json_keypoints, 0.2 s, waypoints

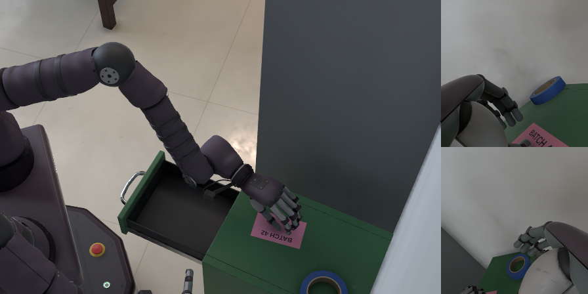R 453 -408 856, 66 65 -38, 69 -72 -3, 114, tips 15 -24 137, 21 109 141, 4 109 141, -13 110 136, -28 111 118. L 682 -229 648, 35 -57 -74, -38 63 -67, 28, tips 15 -21 140, 21 -64 140, 4 -64 140, -13 -65 136, -28 -67 121. Camera 286 -965 2281, 17 52 -84, 95 -32 -1
{"right": {"points": [373.4, -485.7, 901.4, 406.5, -359.6, 857.5, 499.1, -456.7, 854.0], "thumb": [15.1, -24.4, 137.4], "index": [21.1, 109.2, 140.6], "middle": [3.9, 109.5, 140.5], "ring": [-12.6, 110.0, 135.9], "little": [-28.1, 111.1, 118.2]}, "left": {"points": [640.7, -160.0, 736.8, 673.1, -213.7, 631.8, 691.5, -244.1, 663.9], "thumb": [15.3, -20.9, 139.7], "index": [20.7, -63.7, 140.3], "middle": [4.3, -63.8, 140.4], "ring": [-12.7, -64.7, 135.9], "little": [-28.1, -67.3, 120.9]}}

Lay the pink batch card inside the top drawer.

{"right": {"points": [373.4, -485.4, 901.5, 406.6, -359.5, 857.5, 499.2, -456.6, 854.1]}, "left": {"points": [610.3, -134.0, 734.2, 640.1, -184.5, 625.8, 662.0, -220.8, 663.4], "thumb": [15.3, -12.0, 140.7], "index": [20.6, -63.7, 140.4], "middle": [4.3, -64.1, 140.3], "ring": [-12.6, -64.3, 135.9]}}
